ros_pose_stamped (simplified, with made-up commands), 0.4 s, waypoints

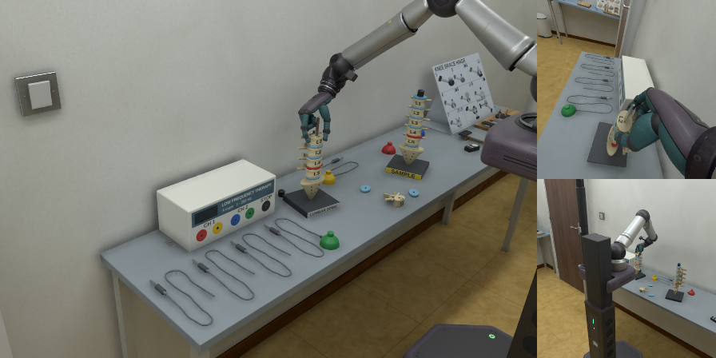R 590 257 228, -32 14 -94, 38 93 1, 26, tips 15 18 124, 14 72 125, 6 45 63, -10 43 56, -22 42 50. Base. Camera -308 1357 817, 62 -63 -46, -70 -72 4
pose: {position: {x: 0.5901, y: 0.2567, z: 0.2279}, orientation: {x: -0.189, y: -0.965, z: -0.040, w: 0.176}}
gripper: {position: 0.0264}
thumb: {thumb_x: 0.0155, thumb_y: 0.0175, thumb_z: 0.1242}
index: {index_x: 0.0142, index_y: 0.0723, index_z: 0.1252}
middle: {middle_x: 0.0064, middle_y: 0.0454, middle_z: 0.0627}
ring: {ring_x: -0.0099, ring_y: 0.0430, ring_z: 0.0561}
little: {little_x: -0.0220, little_y: 0.0421, little_z: 0.0505}
base: {forward: 0.0000, left: 0.0000, turn_left: 0.000}

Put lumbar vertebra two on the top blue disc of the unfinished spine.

pose: {position: {x: 0.5901, y: 0.2566, z: 0.2281}, orientation: {x: -0.189, y: -0.965, z: -0.040, w: 0.176}}
gripper: {position: 0.0412}
thumb: {thumb_x: 0.0156, thumb_y: 0.0081, thumb_z: 0.1243}
index: {index_x: 0.0147, index_y: 0.0843, index_z: 0.1251}
middle: {middle_x: 0.0064, middle_y: 0.0444, middle_z: 0.0687}
ring: {ring_x: -0.0099, ring_y: 0.0424, ring_z: 0.0603}
little: {little_x: -0.0215, little_y: 0.0400, little_z: 0.0551}
base: {forward: -0.0001, left: -0.0004, turn_left: 0.000}
